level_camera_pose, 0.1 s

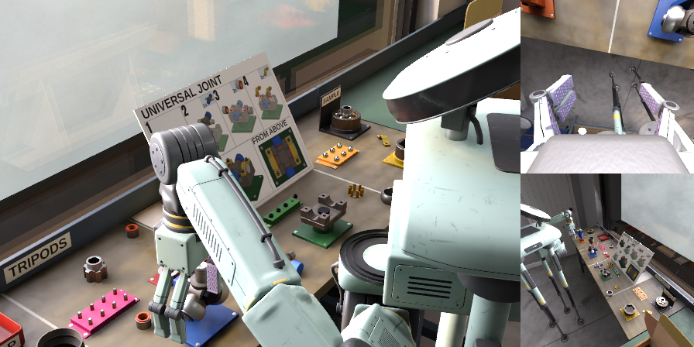R -94 661 789, 1 100 -2, 46 2 89, 104. Base. Camera 876, 0 49 87, 100 0 0
R477665447501600498546502589104 B500500500

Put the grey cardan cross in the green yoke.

R480668458501600497560502580104
